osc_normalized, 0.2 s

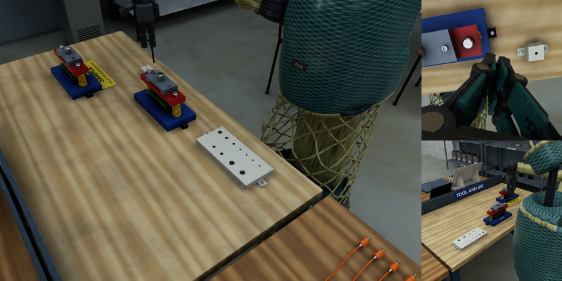R 534 -420 1027, 0 1 -100, -50 -86 -1, 4. Base. Camera 1162 624 1632, -50 -56 -67, -75 66 1

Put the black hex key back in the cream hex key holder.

[-0.067, -0.226, -0.141, -0.001, 0.002, 0.224, 1.00, 0.000, 0.000, 0.000]
